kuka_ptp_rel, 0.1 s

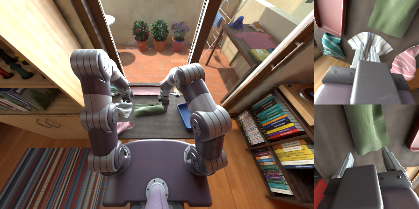R joints -19 32 30 86 1 32 -81, 450 -52 63, -1 0 -100, 99 16 -1, 80. L joints 1 42 -11 124 -27 14 -56, 470 219 107, 20 11 -97, -97 -14 -22, 20. Torso joints 698. Base. Head 0 57. Camera 13 1 760, 54 0 -84, 0 -100 0

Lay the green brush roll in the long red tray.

L: PTP_REL {A1 -0.67, A2 -0.19, A3 0.29, A4 0.47, A5 6.10, A6 1.60, A7 -5.49}
